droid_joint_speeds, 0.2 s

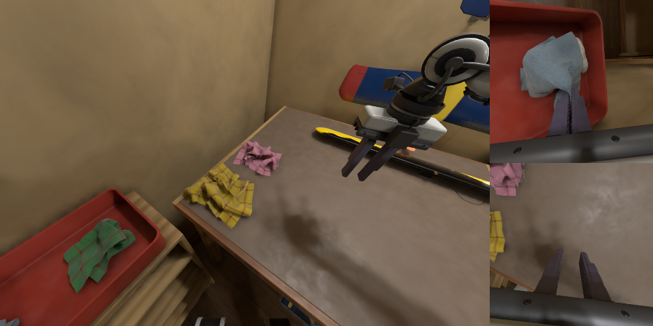R joints 106 62 -94 108 -77 93 62, 434 -284 981, 2 8 -100, -26 -96 -8, 30. L joints 44 113 -67 128 81 -98 -105, 119 554 894, -48 33 -81, -66 46 59, 3. Torso joints 329. Base. Head 0 45. Camera 151 0 1300, 71 0 -71, 0 -100 0

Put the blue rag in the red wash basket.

[0.00, 0.00, 0.00, 0.00, 0.00, 0.00, 0.00, 0.76, -0.08, -0.41, 0.09, -0.08, -0.06, -0.14, 0.29, 1.00, 0.000, 0.000, 0.000, 0.00, 0.00, 0.00]
